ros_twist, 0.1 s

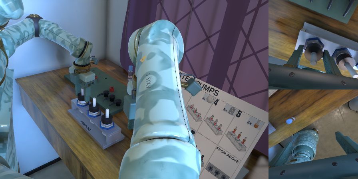R 441 -233 283, 0 0 -100, 0 -100 0, 110. L 412 272 99, -1 1 -100, 43 -90 -1, 50. Base. Camera 259 -546 614, 37 78 -50, 92 -39 8

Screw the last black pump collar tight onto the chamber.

right_twist: {linear: {x: 0.000, y: 0.000, z: 0.000}, angular: {x: 0.00, y: 0.00, z: 0.00}}
right_gripper: {position: 0.110}
left_twist: {linear: {x: -0.004, y: 0.000, z: -0.003}, angular: {x: 0.00, y: 0.00, z: 0.36}}
left_gripper: {position: 0.039}
cmd_vel: {linear: {x: 0.000, y: 0.000}, angular: {z: 0.00}}
